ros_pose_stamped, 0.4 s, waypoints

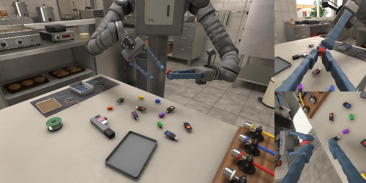R 601 14 162, 34 73 -59, 45 -68 -58, 41. L 600 76 155, 26 -97 0, -95 -26 -17, 10. Camera 1241 33 415, -87 -13 -47, -15 99 -1
right_pose: {position: {x: 0.6015, y: 0.0144, z: 0.1623}, orientation: {x: -0.879, y: -0.145, z: -0.257, w: 0.374}}
right_gripper: {position: 0.0415}
left_pose: {position: {x: 0.6004, y: 0.0756, z: 0.1549}, orientation: {x: 0.522, y: -0.478, z: 0.596, w: 0.379}}
left_gripper: {position: 0.0103}

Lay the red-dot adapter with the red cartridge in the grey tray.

right_pose: {position: {x: 0.6318, y: -0.0460, z: 0.0766}, orientation: {x: -0.813, y: -0.427, z: -0.322, w: 0.228}}
right_gripper: {position: 0.0246}
left_pose: {position: {x: 0.6006, y: 0.0755, z: 0.1549}, orientation: {x: 0.522, y: -0.478, z: 0.596, w: 0.380}}
left_gripper: {position: 0.0000}
